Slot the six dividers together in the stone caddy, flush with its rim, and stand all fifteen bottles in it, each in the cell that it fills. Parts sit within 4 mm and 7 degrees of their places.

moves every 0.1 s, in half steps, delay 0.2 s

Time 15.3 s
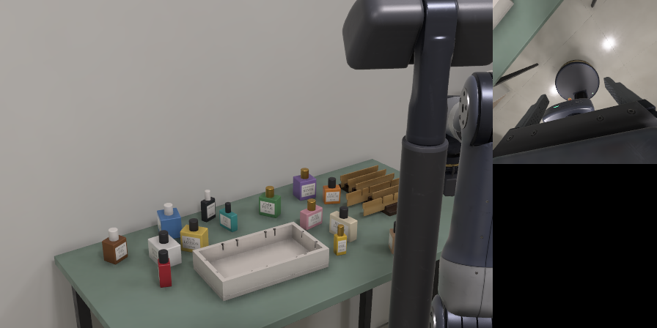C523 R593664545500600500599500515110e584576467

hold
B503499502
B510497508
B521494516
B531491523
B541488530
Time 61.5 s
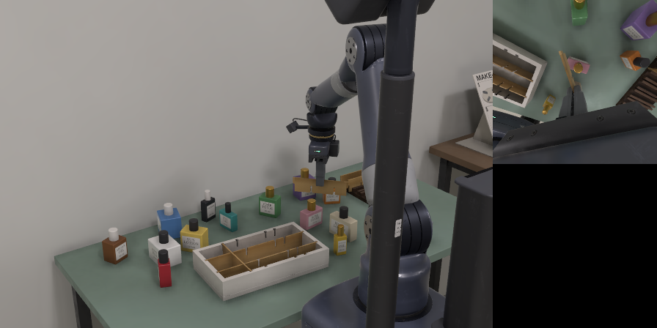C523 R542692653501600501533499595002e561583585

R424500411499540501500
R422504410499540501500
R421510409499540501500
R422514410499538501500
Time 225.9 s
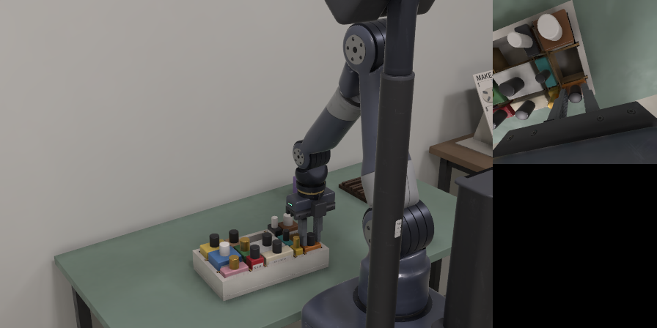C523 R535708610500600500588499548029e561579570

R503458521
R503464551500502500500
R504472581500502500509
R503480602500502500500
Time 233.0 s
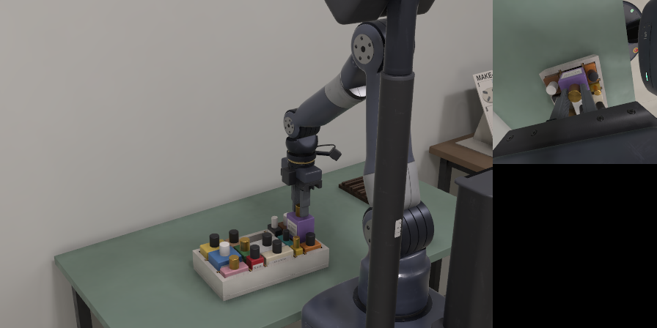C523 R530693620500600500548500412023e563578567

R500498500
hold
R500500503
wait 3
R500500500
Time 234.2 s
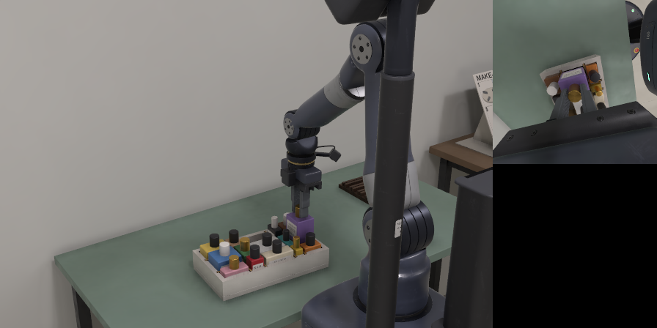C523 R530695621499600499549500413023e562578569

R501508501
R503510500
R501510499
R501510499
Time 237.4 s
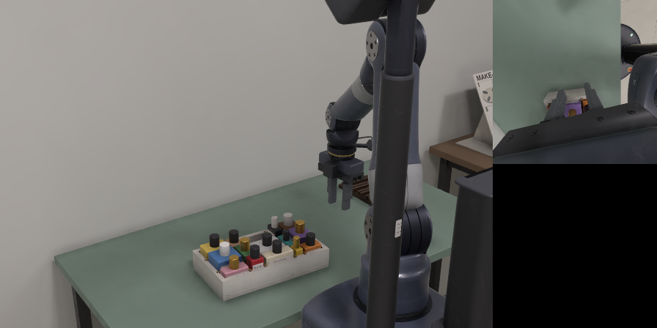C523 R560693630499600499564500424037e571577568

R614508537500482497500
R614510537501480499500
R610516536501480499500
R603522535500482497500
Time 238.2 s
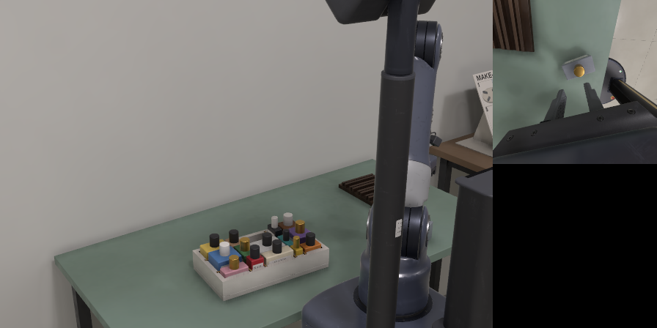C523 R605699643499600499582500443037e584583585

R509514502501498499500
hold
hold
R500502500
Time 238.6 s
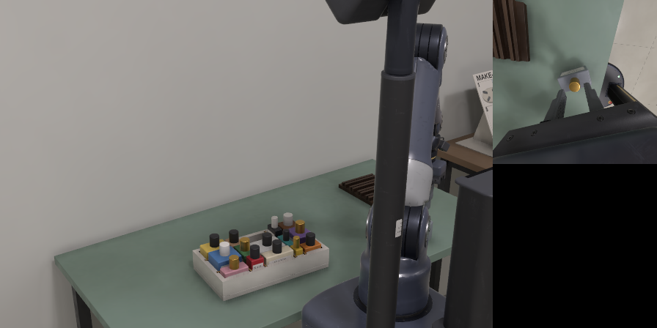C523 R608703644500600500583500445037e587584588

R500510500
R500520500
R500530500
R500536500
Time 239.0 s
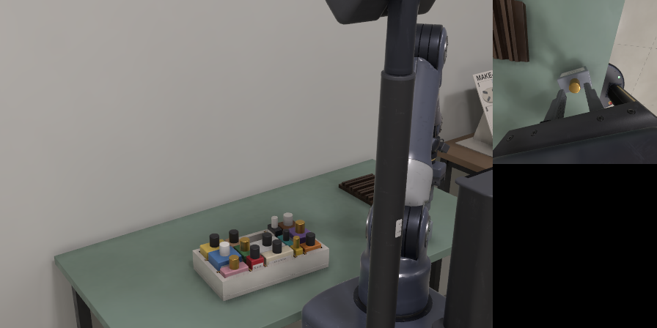C523 R608705644500600500583500445037e587585589

R500530500
R499520499
hold
hold
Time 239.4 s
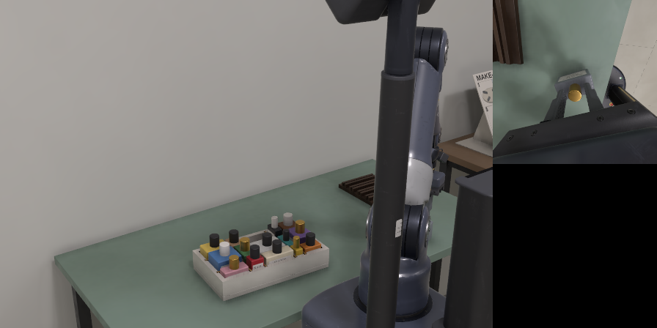C523 R608712644500600500583500445037e589588594

R501500499500500500463
hold
hold
hold
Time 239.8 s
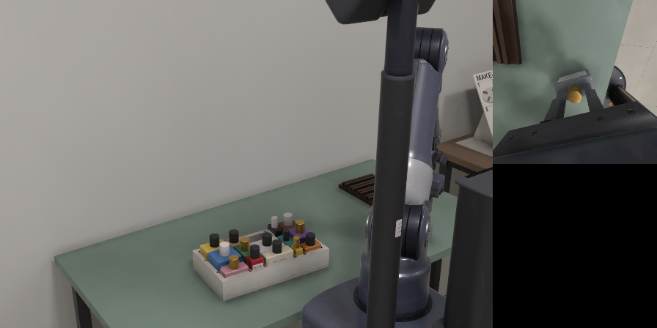C523 R608712644500600500583500445037e589588594

hold
hold
hold
hold
hold
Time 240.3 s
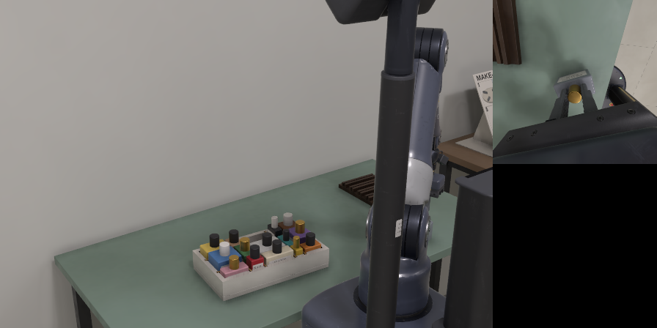C523 R608712644500600500583500445023e589588594

hold
R499484499
R496468499
R484442497500496500500
R467422492500490500500
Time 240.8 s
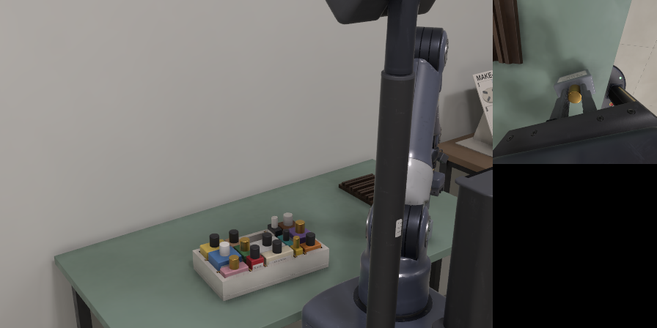C523 R608708644500600500583500445023e588586592

R439418484500482500500
R418426478500476500500
R404436476500470500500
R395446474499468501500
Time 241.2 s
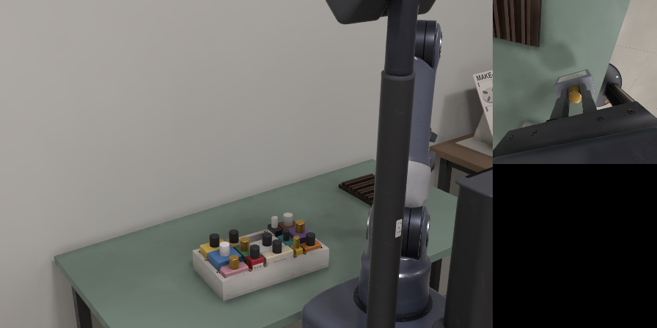C523 R596692641500600500590500455023e579580578

R391458473499466501500
R389466474499466501500
R385470473499466501500
R383476472499466501500
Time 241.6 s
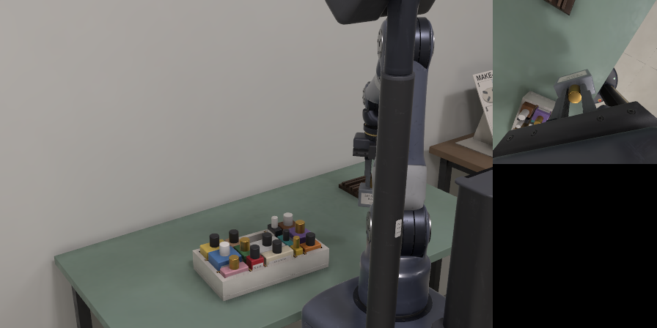C523 R572682636501600500598499479023e573577566

R386482472500466503500
R383486472500464503500
R382490470499464501500
R383494472499466501500
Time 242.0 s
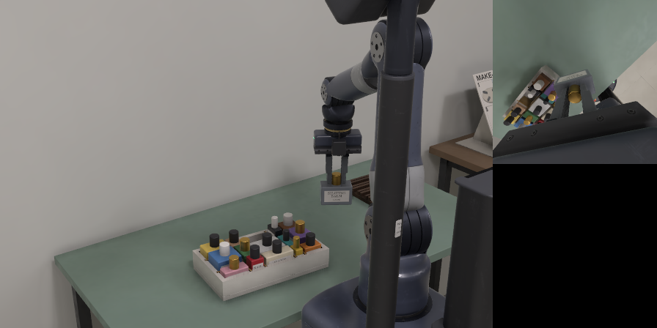C523 R543678629501600500600499509023e570576561

R382500473499466501500
R382506473499464501500
R386518474499466501500
R398528477501470501500
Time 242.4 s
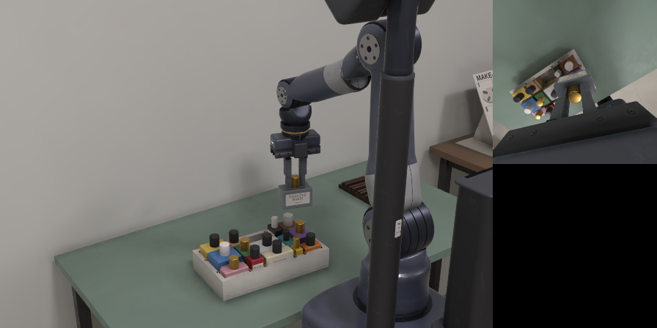C523 R521678625501600499595499532023e563577565

R425540482501476501500
R453548490499484501500
R477558496
R493560499
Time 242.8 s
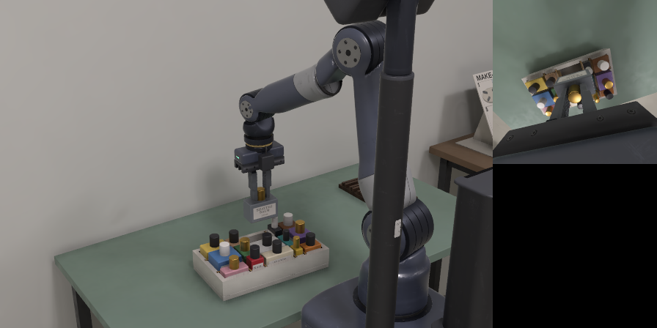C523 R503686621501600500588499548023e553580571

R501544499
R503528500
R503512500
hold
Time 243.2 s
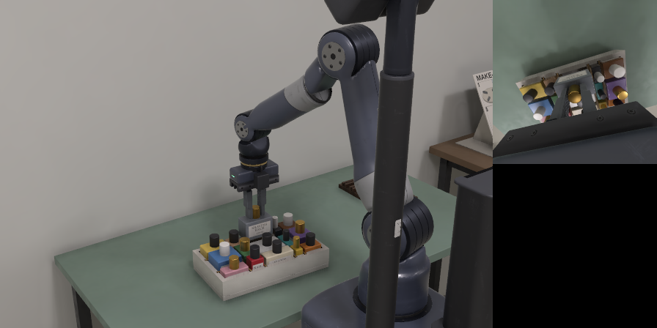C523 R502696621501600499587500549023e548583576

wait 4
R503498500
hold
hold
hold
R501500499
R501506501501500501500
R501510501
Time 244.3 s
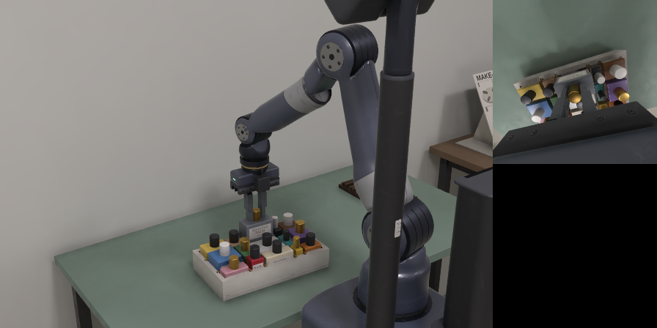C523 R503697621501600499587500548023e548583576

R503510500
R501508499
R501508499
R503510500
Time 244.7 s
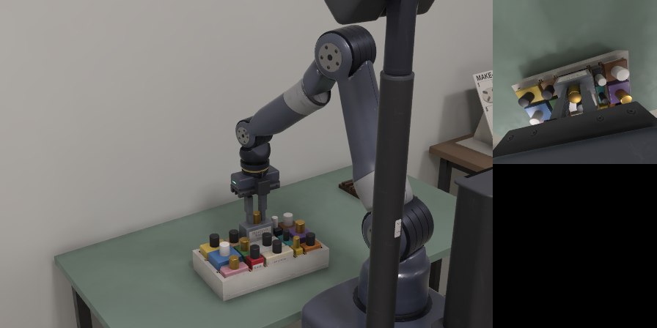C523 R502700621500600500587500548023e547583577

R503510500
R503508500
R501510499
R500510500
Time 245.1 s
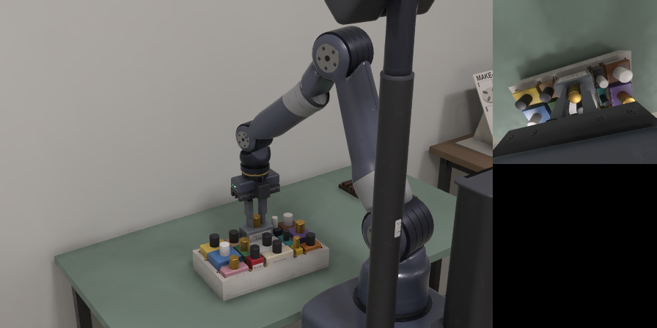C523 R503702621500600500587500548023e546584578

R500510500
R503508500
R503508500
R501508501
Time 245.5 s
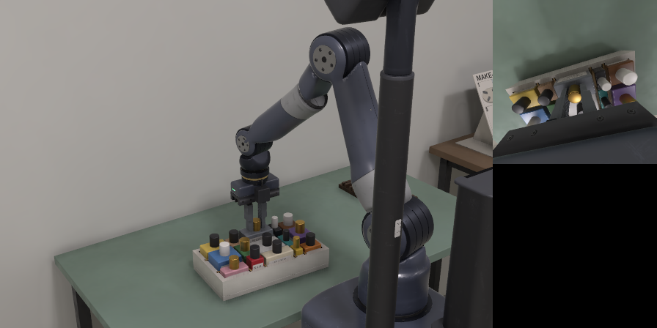C523 R503704621500600500587500549023e544585579

R500510500
R501510499
R503510500
R503508500
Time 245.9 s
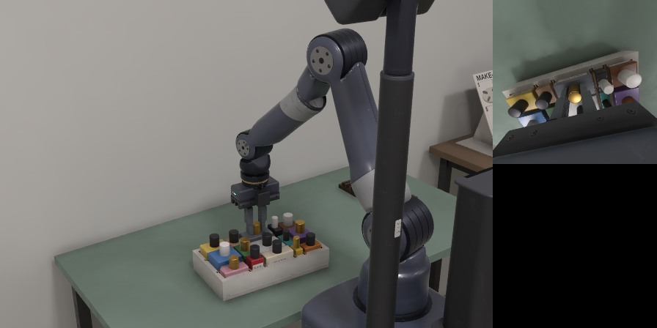C523 R502707621500600500587500548023e543586580

R501506499
R501506499
hold
hold
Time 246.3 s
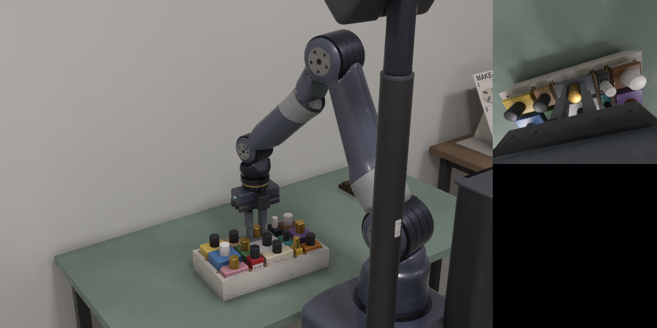C523 R503709621500600500587500549023e542587581

R501498499
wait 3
R501500501500500500510
R501500501500500500506
hold
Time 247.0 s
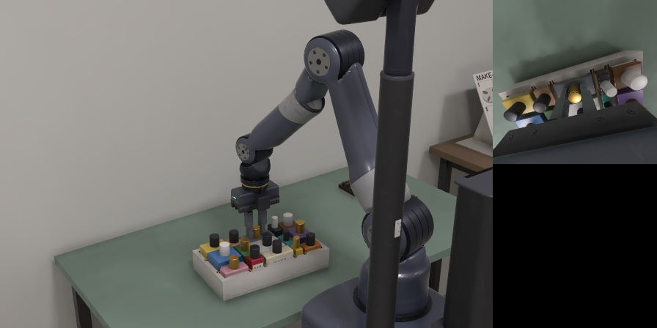C523 R502709621500600500587500549023e542587581

hold
R503494500
R503482500
R503462500
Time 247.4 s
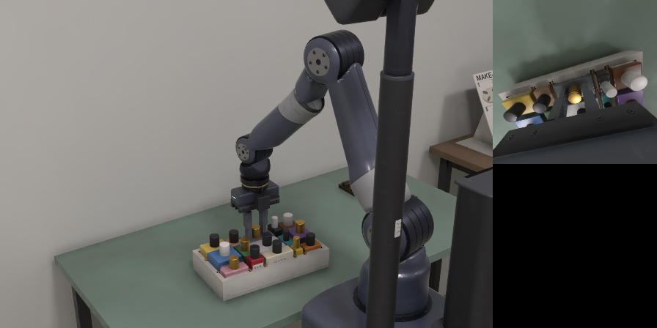C523 R502709621500600500587500549029e542587581

R501428499
R501402499
R503386500
R501386501500500500540
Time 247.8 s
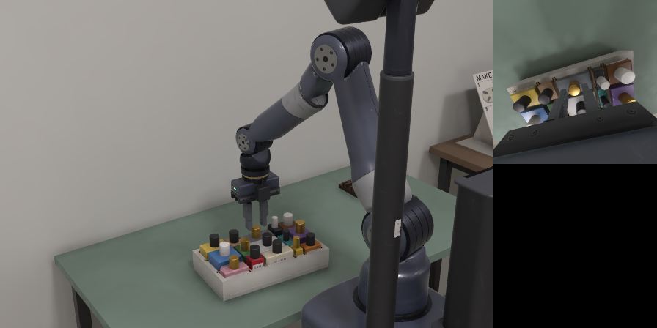C523 R503694621500600500587500549029e549582574

R500404500499500499540
R500424500499500499535
R503452500
R503472500
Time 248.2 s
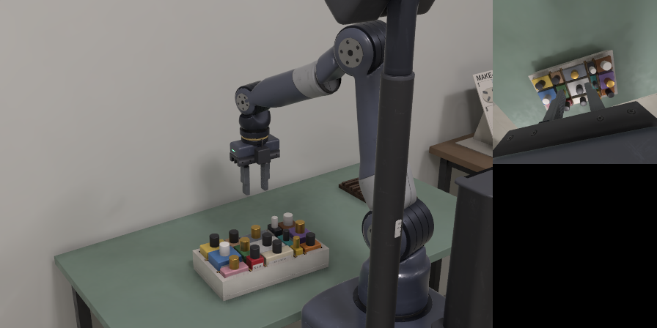C523 R503674621500600500587500549049e557579567

hold
R500496500
hold
hold
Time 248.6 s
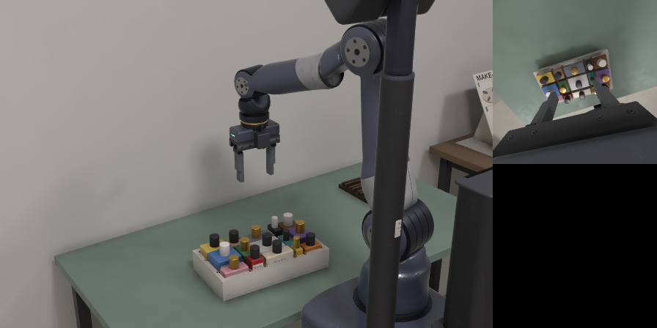C523 R503669621501600500587500548070e558578566

hold
hold
hold
hold
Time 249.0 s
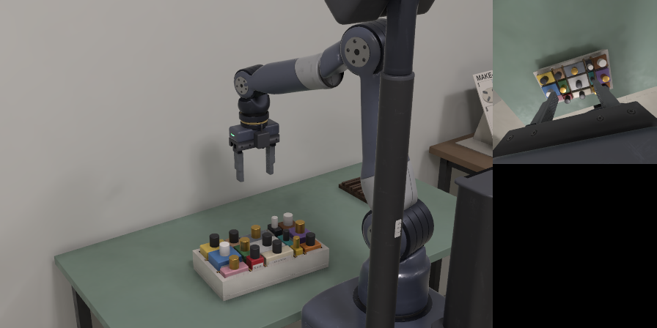C523 R503669621501600500587500548070e558578566

hold
hold
hold
hold
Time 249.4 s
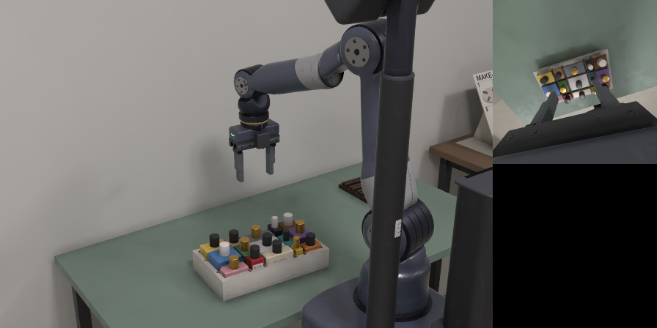C523 R503669621501600500587500548070e558578566

done
